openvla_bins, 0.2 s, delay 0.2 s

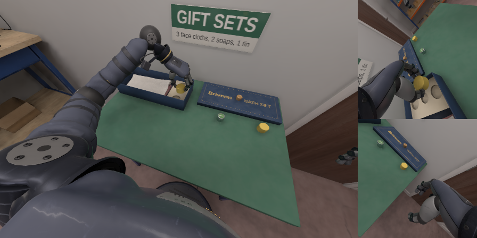R 466 149 313, -2 63 78, 16 -77 62, 60, tips 15 9 124, 24 84 126, 6 84 125, -10 41 66, -21 39 60. L 8 -153 560, 6 44 90, -95 -25 18, 35, tips 15 -22 124, 24 -72 125, 6 -71 125, -10 -43 56, -22 -42 51. Base. Camera 495, 0 -58 -81

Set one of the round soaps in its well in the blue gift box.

128 128 128 128 128 128 161 128 128 128 128 128 128 128 128 128 128 128 128 128 128 128 126 135 139 128 128 128 53 128 128 128 128 128 128 128 128 128 128 128 128 128 128 128 128 128 128
